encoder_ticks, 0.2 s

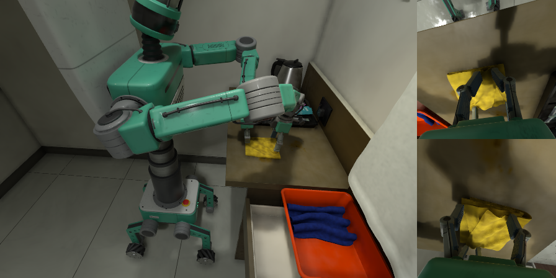R joints 106 -6 54 69 -54 -66 -120, 524 32 794, -9 0 -100, 0 -100 0, 82. L joints 95 18 76 115 -99 -78 98, 402 45 799, 14 0 -99, 1 100 0, 21. Torso joints 218. Base. Camera 287 -686 1400, -7 76 -64, 100 8 -1
3250,1985,2666,2833,1432,1300,682,82,3129,2254,2914,3361,918,1160,3165,21,218,0,0,2048

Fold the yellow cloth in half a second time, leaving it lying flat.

3264,2000,2668,2857,1433,1307,686,72,3136,2245,2919,3356,929,1157,3167,25,218,0,0,2048
